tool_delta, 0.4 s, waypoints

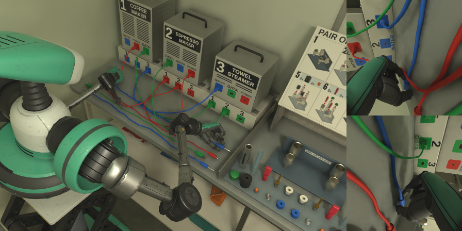R 230 972 804, 63 65 -42, 56 0 83, 13, tips 14 28 124, 15 67 125, 7 44 74, -10 40 66, -21 39 60. L -278 971 1202, -53 64 56, -72 0 -69, 13, tips 15 -28 125, 15 -67 126, 6 -44 74, -10 -40 66, -22 -39 60. Base. Camera 983, 3 71 71, 100 -4 0

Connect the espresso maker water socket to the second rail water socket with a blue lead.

R501500501500500500496t501504500i500497500m500500500r500500500l500500500 L500500501500500500495t500496500i500505500m500500500r500500500l500500499 B500500500
